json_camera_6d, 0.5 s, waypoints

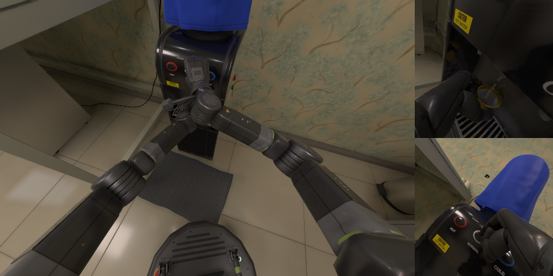R -66 -249 515, -20 -39 90, -8 -91 -41, 0, tips 22 44 80, 15 60 128, 6 44 75, -10 40 66, -22 38 60. L -63 -190 740, 51 -30 80, 78 55 -29, 34, tips 14 -11 125, 15 -79 125, 6 -42 67, -10 -41 61, -21 -41 55. Base. Head -8 38. Camera 1115, 5 -52 -85
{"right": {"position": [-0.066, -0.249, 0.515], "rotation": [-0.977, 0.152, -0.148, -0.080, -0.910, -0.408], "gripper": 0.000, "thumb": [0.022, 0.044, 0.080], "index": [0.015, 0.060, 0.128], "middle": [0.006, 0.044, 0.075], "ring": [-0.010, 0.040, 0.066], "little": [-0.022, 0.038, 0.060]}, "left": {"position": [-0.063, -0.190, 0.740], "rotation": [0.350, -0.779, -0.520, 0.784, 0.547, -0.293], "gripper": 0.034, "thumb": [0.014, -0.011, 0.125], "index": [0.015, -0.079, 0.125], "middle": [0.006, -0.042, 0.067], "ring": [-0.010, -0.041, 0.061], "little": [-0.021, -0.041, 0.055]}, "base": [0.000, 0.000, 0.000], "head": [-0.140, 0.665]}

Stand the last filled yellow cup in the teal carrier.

{"right": {"position": [-0.069, -0.243, 0.505], "rotation": [-0.978, 0.152, -0.146, -0.080, -0.909, -0.408], "gripper": 0.000, "thumb": [0.022, 0.044, 0.081], "index": [0.017, 0.049, 0.125], "middle": [0.006, 0.044, 0.075], "ring": [-0.010, 0.040, 0.066], "little": [-0.022, 0.038, 0.060]}, "left": {"position": [-0.063, -0.190, 0.739], "rotation": [0.350, -0.779, -0.520, 0.784, 0.548, -0.292], "gripper": 0.020, "thumb": [0.016, -0.016, 0.124], "index": [0.016, -0.075, 0.126], "middle": [0.006, -0.042, 0.067], "ring": [-0.010, -0.041, 0.061], "little": [-0.021, -0.041, 0.055]}, "base": [0.000, 0.000, 0.000], "head": [-0.139, 0.665]}
